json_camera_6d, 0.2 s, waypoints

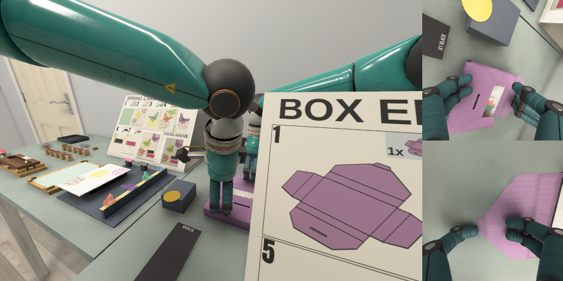R 139 123 481, -2 96 28, -40 25 -88, 41, tips 0 -30 130, 12 27 130, -12 27 130. L 23 112 334, 2 74 68, 6 -68 74, 66, tips 0 42 141, 12 -41 142, -12 -42 142. Base. Camera 262, 0 -95 -30
{"right": {"position": [0.139, 0.123, 0.481], "rotation": [0.917, 0.132, -0.377, -0.399, 0.253, -0.881], "gripper": 0.041, "thumb": [0.000, -0.030, 0.130], "index": [0.012, 0.027, 0.130], "middle": [-0.012, 0.027, 0.130]}, "left": {"position": [0.023, 0.112, 0.334], "rotation": [-0.998, -0.024, 0.059, 0.060, -0.675, 0.735], "gripper": 0.066, "thumb": [0.000, 0.042, 0.141], "index": [0.012, -0.041, 0.142], "middle": [-0.012, -0.042, 0.142]}, "base": [0.000, 0.000, 0.000]}

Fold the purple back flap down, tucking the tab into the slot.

{"right": {"position": [0.138, 0.129, 0.481], "rotation": [0.917, 0.127, -0.378, -0.399, 0.261, -0.879], "gripper": 0.026, "thumb": [0.000, -0.024, 0.128], "index": [0.012, 0.025, 0.129], "middle": [-0.012, 0.025, 0.129]}, "left": {"position": [0.022, 0.115, 0.335], "rotation": [-0.998, -0.025, 0.058, 0.060, -0.676, 0.734], "gripper": 0.071, "thumb": [0.000, 0.042, 0.141], "index": [0.012, -0.047, 0.143], "middle": [-0.012, -0.047, 0.144]}, "base": [0.000, 0.000, 0.000]}
